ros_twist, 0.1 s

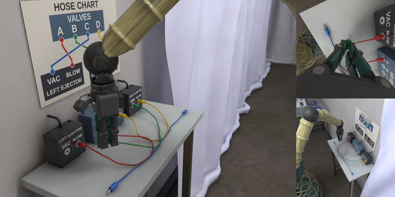R 682 22 1002, 1 1 -100, 78 -63 0, 12. Camera 305 540 1384, 40 -83 -38, -91 -42 -2

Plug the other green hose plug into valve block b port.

twist: {linear: {x: 0.021, y: -0.131, z: 0.018}, angular: {x: 0.07, y: -0.02, z: -0.69}}
gripper: {position: 0.000}
